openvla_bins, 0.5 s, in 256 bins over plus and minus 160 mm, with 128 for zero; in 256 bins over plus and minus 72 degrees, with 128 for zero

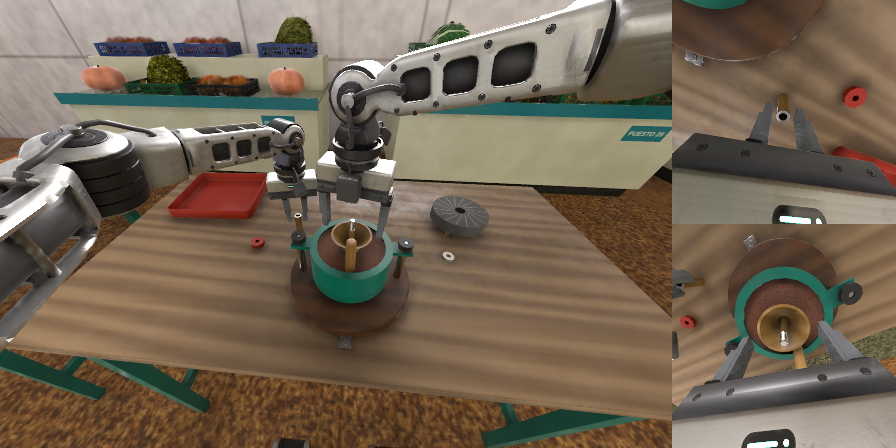R 30 -1 407, 0 75 66, 94 22 -26, 90. L -102 -21 593, 0 75 66, -99 10 -11, 29. Base. Head 3 41. Camera 437, 0 -75 -66

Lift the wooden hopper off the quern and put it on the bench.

128 138 137 128 128 128 209 127 117 117 127 132 131 68 128 128 128 128 128
